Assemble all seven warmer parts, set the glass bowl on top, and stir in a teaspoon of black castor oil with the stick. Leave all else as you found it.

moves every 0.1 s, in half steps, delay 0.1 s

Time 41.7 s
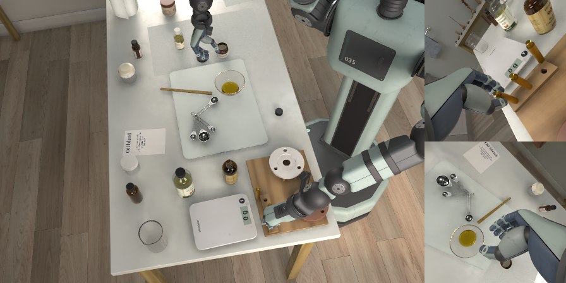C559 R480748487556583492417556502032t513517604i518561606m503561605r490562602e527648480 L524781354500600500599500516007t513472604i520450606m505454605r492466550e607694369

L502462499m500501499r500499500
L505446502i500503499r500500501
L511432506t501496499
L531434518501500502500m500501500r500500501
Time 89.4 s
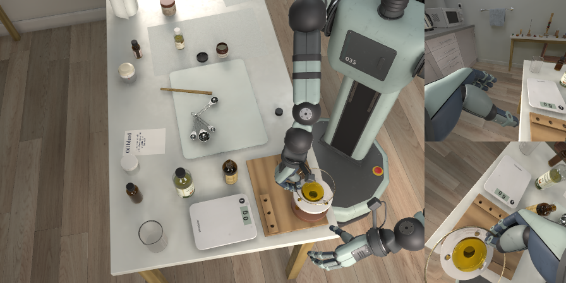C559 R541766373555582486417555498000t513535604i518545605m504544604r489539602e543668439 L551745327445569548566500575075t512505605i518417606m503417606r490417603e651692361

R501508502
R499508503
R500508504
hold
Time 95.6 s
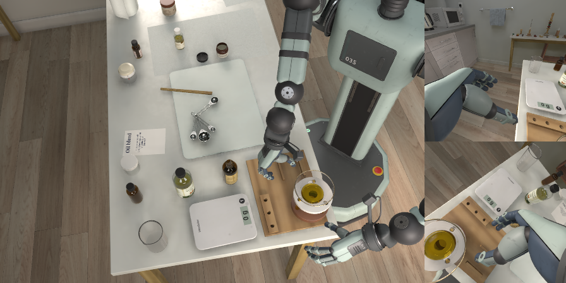C559 R528757385553585500418551475053t512506604i520572606m505572605r491534556e539658450 L548746331444569547564500577064t513497606i518422606m503420606r490418602e650691361

R468502549499462509500t500511500i500489500m500489500 L475504546500494500500t500508499i500496499m500498500
R468502549501464508500t500510500m500489500 L472506550500494500500t500510498
R468502549500464506500t500505500i500495500m500495500 L469506553500494500500
R468502549498464507500t500503500i500496500m500496500 L469506553500494500500
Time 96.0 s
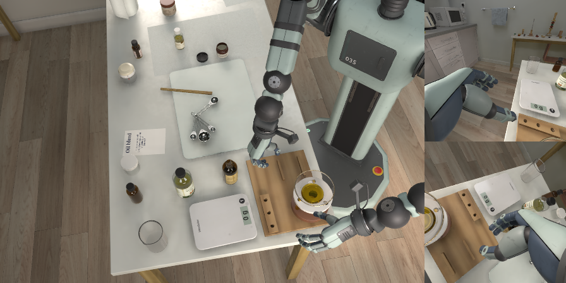C559 R521758395546588514425546453027t512519605i520559606m505558605r491534556e537656454 L542747340442569544561500579069t513501605i518420606m504419606r490418602e648690361

R468502549498464507500i500498500 L469506553500494500500
R468504549498462507500t501509498i500495499m500494498r500500498 L469506553500492500500
R468506549498462507500t500502500i500499500m501500500r501500500 L469508553500492500500
R466506550500462506500 L469508553500494500500
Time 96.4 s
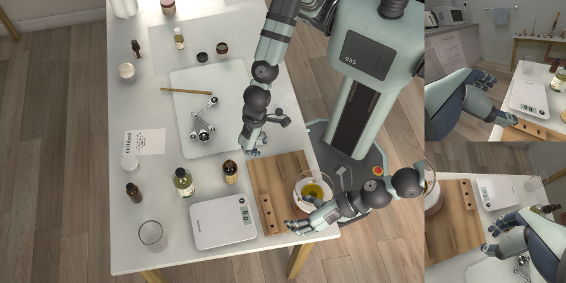C559 R514758405536590524438542434018t513524604i520555605m505554605r491534555e535654458 L536749351440569541557500582072t513503604i518419606m504418606r490418602e642688361

R468506549500464506500r500500501 L471506552500494500500
R468508551498464507500m500501500 L471506552500494500500
R468510551498462507500 L472506554500492500500
R468512551498462505500 L470506555500492500500e455502505
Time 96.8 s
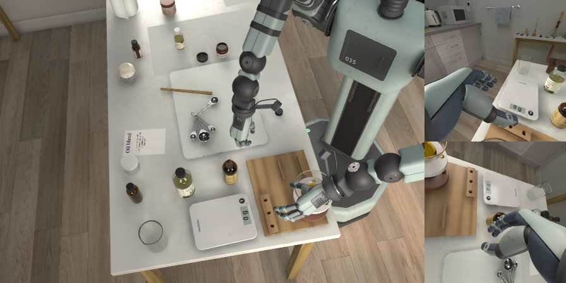C559 R507760415525592531456539419021t513523605i520556606m506556605r492534556e532653462 L529751361438569539553500585072t513503604i518419606m504418606r490418602e634687362

R468514551497462503500 L469506553500494500500
R469516553497462503500 L469508553500494500500
R467518552498462505500 L470508550500494500500
R467520552498462505500 L470508550498494501500
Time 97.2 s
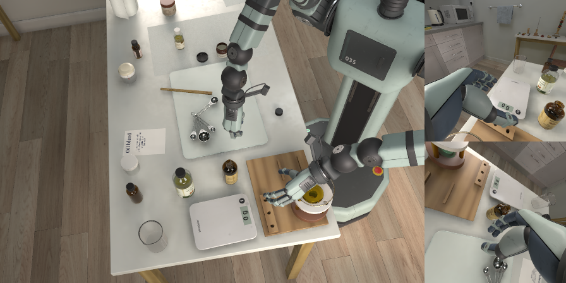C559 R500763426513593534479537409021t512523605i520556606m506556605r491534556e526654466 L523753372436569536549500587072t513503604i518419606m504418606r490418602e624687364

R468520551497462503500 L471512548500494500500
R468522551496462501500 L470520548500494500500
R467524554496462501500 L470526544500494500500
R467526554496462501500 L470532538
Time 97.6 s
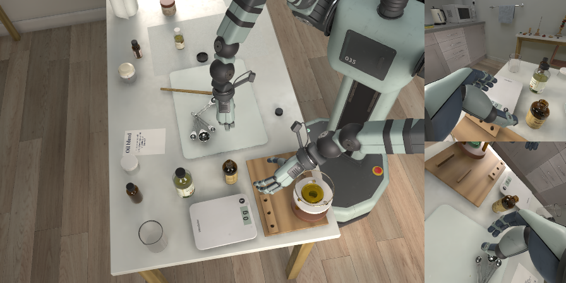C559 R492768436502594534503534406021t512523605i520556606m506556605r491534556e518657470 L516756382435569533545500589072t513503604i518419606m504418606r490418602e613688368

R467526554496462501500 L471536531500496500500
R469530553496462500500 L473540525
R468530551496462500500 L478542521
R467532552496462500500 L480544514
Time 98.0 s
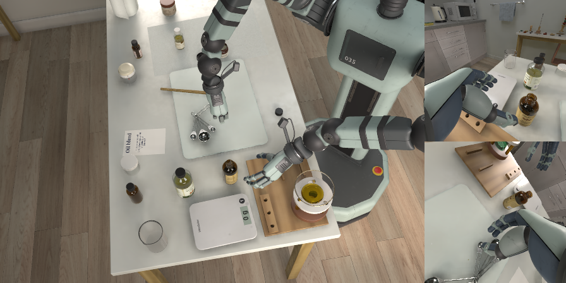C559 R485775447493595530529531409021t512523605i520556606m506556605r491534556e509662474 L509764388434569531543500590072t513503604i518419606m504418606r490418602e603694371

R467532552496462500500 L483540511
R467532554496464500500 L486534508
R469532553496464500500 L490528508
R470530550496464500500 L491522506
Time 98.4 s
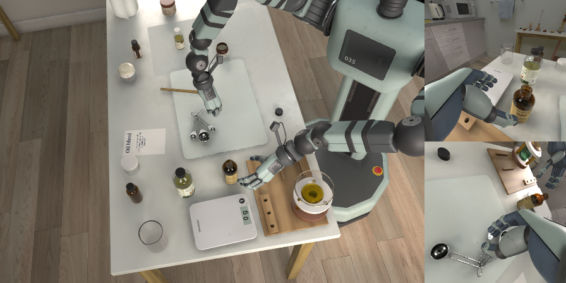C559 R477782458486596524552528419021t512523605i520556606m506556605r491534556e501670477 L505772390434569531543500590072t513503604i518419606m504418606r490418602e598700373

R473526545496468501500 L495518504
R481518533498476501500 L499510503
R491510521500486500500 L501506502
R498502507500494500500
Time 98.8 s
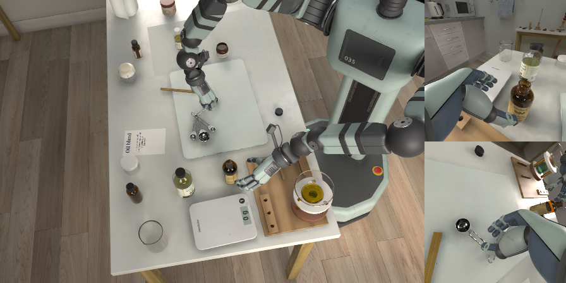C559 R472787466482597519568526431021t512523605i520556606m506556605r491534556e497676479 L504776391434569531543500590072t513503604i518419606m504418606r490418602e597702374

hold
hold
R503498501
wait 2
R504498499
R505498496
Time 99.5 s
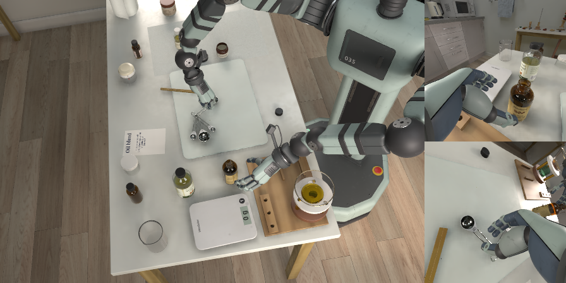C559 R471787467482597518569526432021t512523605i520556606m506556605r491534556e497676479 L504776391434569531543500590072t513503604i518419606m504418606r490418602e597702374

hold
hold
R503498501
hold
R503500501 L497504503
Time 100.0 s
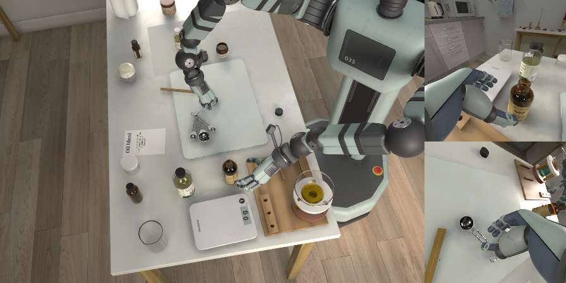C559 R472787466482597518569526432021t512523605i520556606m506556605r491534556e497676478 L504776391434569531543500590072t513503604i518419606m504418606r490418602e597702374

R503504501 L491510506
R504510500 L480524510
R504516500 L468532512
R503520501500502500500 L464538518
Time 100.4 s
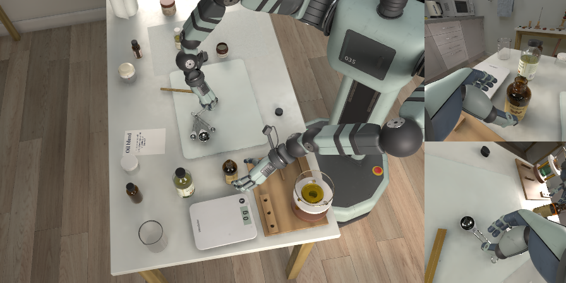C559 R472789466482597518569526432021t512523605i520556606m506556605r491534556e496677478 L499781392435569531543500590072t513503604i518419606m504418606r490418602e593706377

R503522501 L464536518
R503516501 L474528515
R504508500 L483518511
R504502500 L491510506
